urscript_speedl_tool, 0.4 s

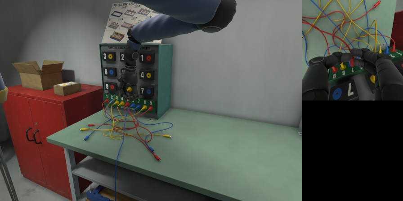R -131 304 966, -13 97 21, -74 -23 63, 0, tips 0 -14 159, 15 4 160, -15 13 161. Base. Camera 464, 0 31 95, 100 -1 0

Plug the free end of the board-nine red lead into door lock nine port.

speedl(in_tool([0.075, 0.271, 0.028, -0.25, -0.01, -0.30]), a=5)
rq_move(255)
set_thumb([0.000, -0.010, 0.005])
set_index([0.000, 0.009, 0.007])
set_middle([0.000, 0.008, 0.005])
set_base([0.000, 0.000, 0.000])
